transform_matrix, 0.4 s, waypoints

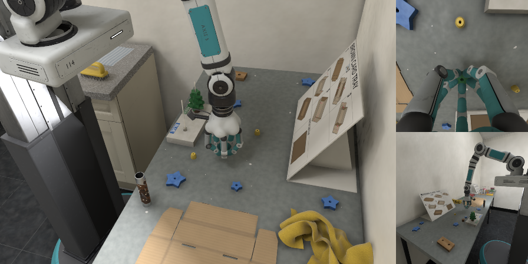R 486 142 853, 0 0 -100, 72 69 0, 16, tips 0 -16 146, 15 -5 146, 10 13 146, -10 13 146, -15 -5 146. Base. Camera 818 -552 1568, -40 66 -64, 88 46 -7
matrix: -0.693 0.721 0.004 0.486 0.721 0.693 -0.004 0.142 -0.006 0.000 -1.000 0.853; gripper: 0.016; thumb: 0.000 -0.016 0.146; index: 0.015 -0.005 0.146; middle: 0.010 0.013 0.146; ring: -0.010 0.013 0.146; little: -0.015 -0.005 0.146
base: 0.000 0.000 0.000

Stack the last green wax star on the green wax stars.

matrix: -0.791 0.612 0.002 0.396 0.612 0.791 0.003 0.228 0.001 0.003 -1.000 0.937; gripper: 0.002; thumb: 0.000 -0.012 0.144; index: 0.009 -0.003 0.142; middle: 0.006 0.008 0.142; ring: -0.006 0.008 0.143; little: -0.008 -0.002 0.142
